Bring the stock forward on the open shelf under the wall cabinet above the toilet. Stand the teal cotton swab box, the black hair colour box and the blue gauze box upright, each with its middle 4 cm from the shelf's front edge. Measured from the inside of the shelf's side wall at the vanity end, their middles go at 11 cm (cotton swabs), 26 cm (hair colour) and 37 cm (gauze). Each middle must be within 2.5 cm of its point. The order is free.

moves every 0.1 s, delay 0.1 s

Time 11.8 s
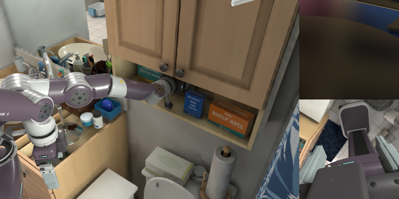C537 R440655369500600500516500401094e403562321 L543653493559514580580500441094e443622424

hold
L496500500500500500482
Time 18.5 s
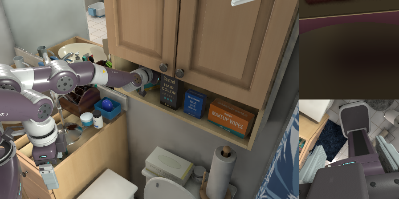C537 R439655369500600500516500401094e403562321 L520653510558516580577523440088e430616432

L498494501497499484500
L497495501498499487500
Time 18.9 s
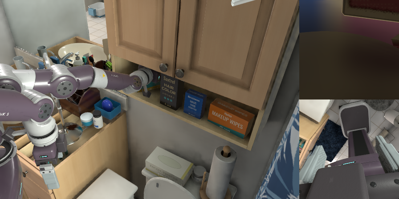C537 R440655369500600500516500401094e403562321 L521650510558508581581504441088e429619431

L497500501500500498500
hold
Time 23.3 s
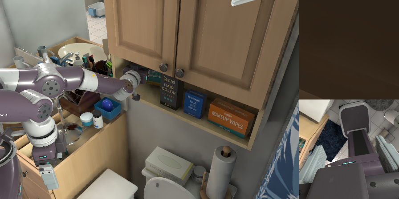C537 R439655369500600500516500401094e403563321 L500650509533509594594500467060e424615425

L501503528499496500500
L499502519498497501500
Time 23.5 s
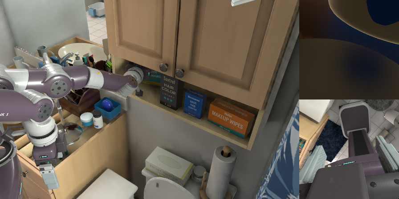C537 R440655369500600500516500401094e403563321 L501651517529510595596500471060e427618430

L498503510497498501500
L498505504497499500500
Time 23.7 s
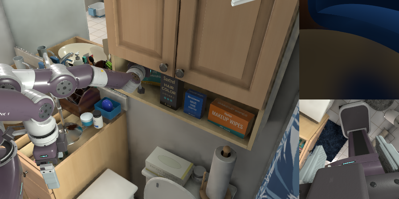C537 R440655369500600499516500401094e403563321 L501651522526511596596500473060e429619432

L498506502497500500500
L498506502497500501500
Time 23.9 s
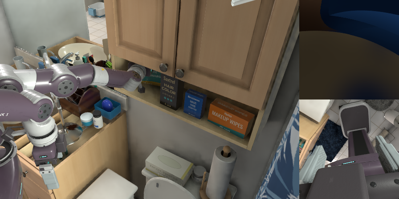C537 R439655369500600500516500401094e403563321 L501652522525513596597500474060e429619433

hold
hold
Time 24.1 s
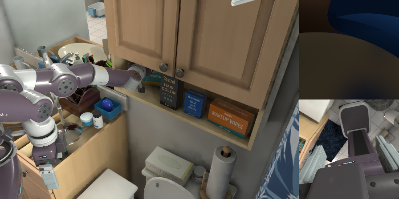C537 R439655369500600500516500401094e403563321 L502652522525515596597500474060e430619433

L496505496499504500500
L495505489499507500500
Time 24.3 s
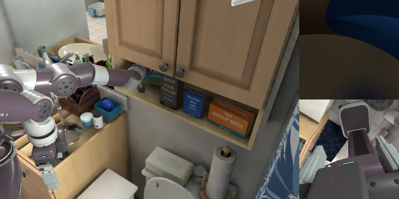C537 R439655369500600500516500401094e403563321 L502652522525515596597500474060e430619433

L493505483499509500500
L492505480499510500500
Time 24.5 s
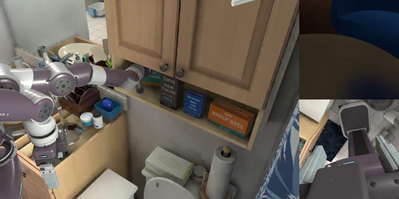C537 R440655369500600499516500401094e403563321 L501652520530515594595500469060e427617432

L492505479499511500500
L493505479498512500500
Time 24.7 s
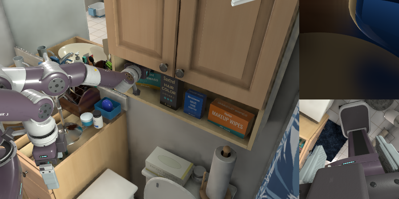C537 R439655369500600499516500401094e403563321 L500652516537515592593500462060e423615429

L493505480498512500500
L493506481499511500500
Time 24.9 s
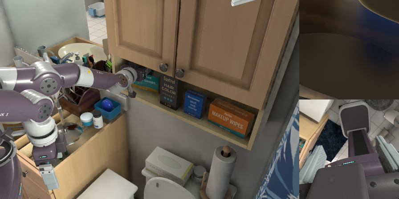C537 R439655369500600499516500401094e403563321 L499652511545515588589500454060e418614426

L493506484499509500500e492496491
L494506487499507501500e497495494
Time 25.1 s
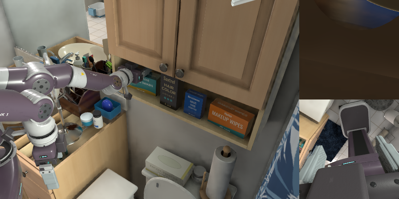C537 R439655369499600499516500401094e403563321 L498652507552515584585500447060e414613424

Re505500501 L496506493e503496497
hold
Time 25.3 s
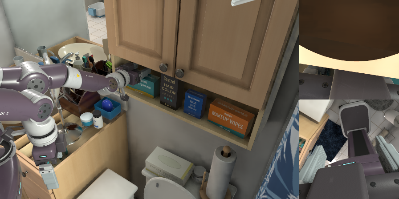C537 R439655369500600499516500401094e403562322 L497652504557515581582500443060e411612423

hold
hold
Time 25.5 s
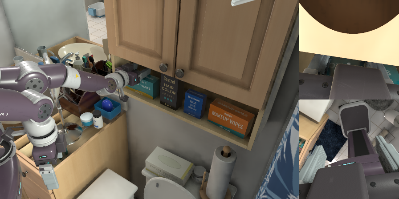C537 R439655369500600499516499401094e403562322 L497652503557515581582500442060e411611423

L497500500
L496495498498501501534
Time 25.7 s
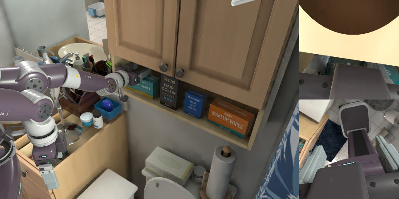C537 R439655369500600499516500401094e403562322 L497652503557516581582500442060e411611423

L494494491
Re505501500 L491496482499500500500e502484490
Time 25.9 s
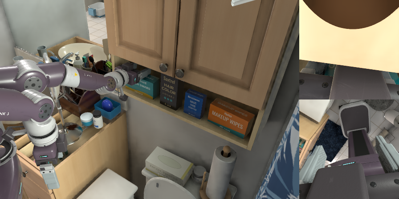C537 R440655369500600499516500401094e403562322 L497651502558517580581500442081e410610422

Re505502500 L487499472498500501500e502476486
Re505502499 L484501464497500502500e499473483
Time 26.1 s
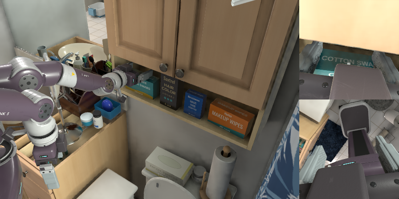C537 R440655369500600499516500401094e403562321 L495650497557518580581500442094e409607420

Re506502500 L483502461497500502500e497476481
Re506501500 L484502462497500502500e498479482
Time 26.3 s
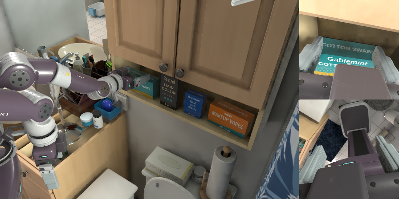C537 R439655369500600499516500401094e403562321 L492650488557521579581500442094e406601416

Re505500499 L487502470497500502500e501483486
Re505501500 L490501479e504487491
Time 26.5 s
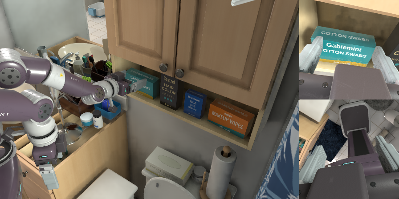C537 R439655369499600499516500401094e403562321 L489650479557523579581500441094e404596412

L494501490
L497501498499500500500
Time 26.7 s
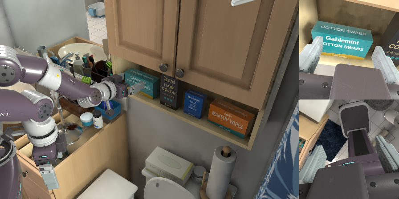C537 R439655369500600499516500401094e403562321 L487650475557524579581500441094e402593410

hold
hold
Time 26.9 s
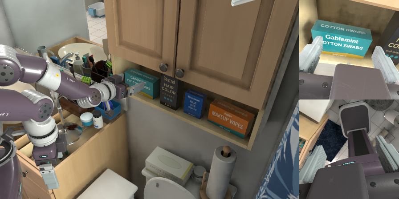C537 R440655369500600499516500401094e403562321 L487650475557525579581500442094e402592409

hold
hold
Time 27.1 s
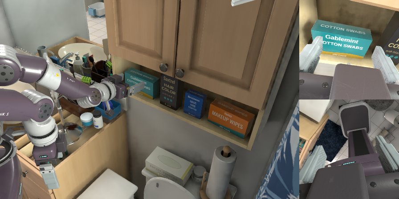C537 R440655369500600499516500401094e403562321 L487650475557525578581500442094e402592409

hold
hold
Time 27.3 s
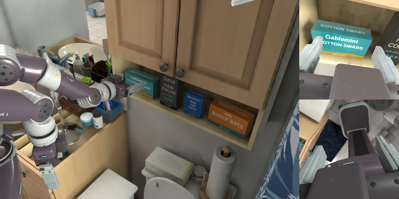C537 R439655369500600500516500401094e403562321 L487650475557525578581500442094e402592409

hold
hold
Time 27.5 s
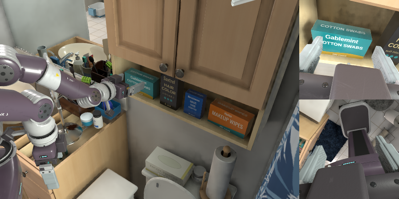C537 R440655369500600500516500401094e403562321 L487650475557525578581500442094e402592409

hold
hold
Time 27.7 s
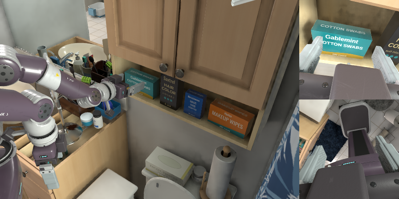C537 R440655369500600500516500401094e403562321 L487650475557525578581500442094e402592409

done
